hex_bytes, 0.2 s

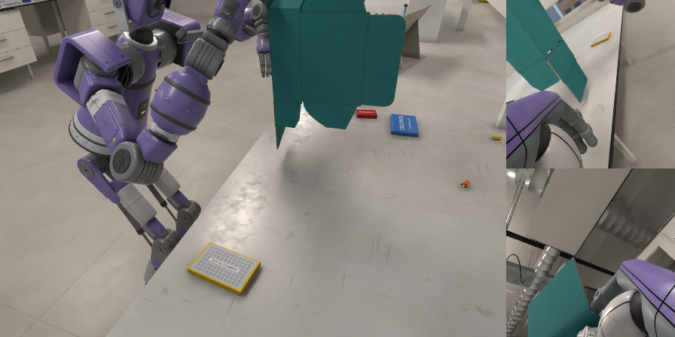R -14 84 915, 39 -17 90, 31 -90 -31, 0, tips 16 40 124, 21 53 126, 4 49 124, -12 43 119. L 32 426 1318, 1 100 -8, -13 8 99, 40, tips 15 -19 124, 21 -74 125, 4 -74 125, -12 -75 122. Base. Camera 1479, -1 55 83, 100 2 0

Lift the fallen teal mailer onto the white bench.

800800800800800800FFF8008008008008008008008008008008008008008008008008008009758008008008008008008008008008008008007EF7FF7FC
